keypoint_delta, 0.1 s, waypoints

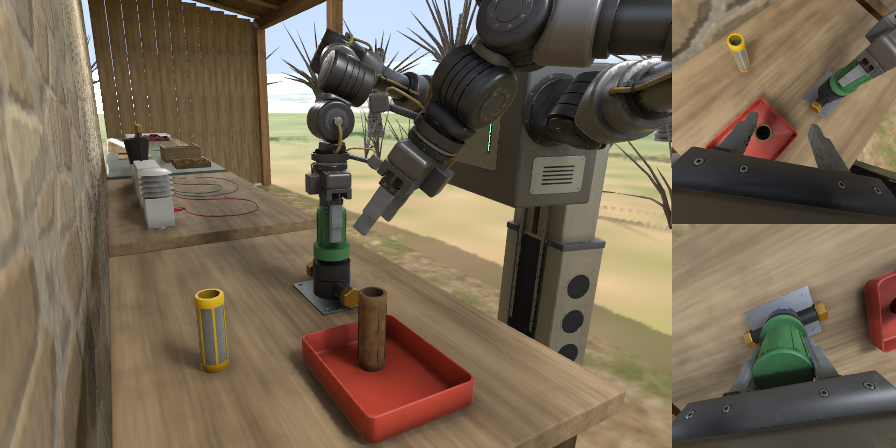R -10 239 799, 0 100 0, 30 0 -95, 54. L 57 155 584, -49 83 28, 50 0 87, 70. Base. Camera 373, 0 27 96, 100 0 0

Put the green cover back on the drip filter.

R503503502564500480436500522 L501499502499501499500501498 B500500500
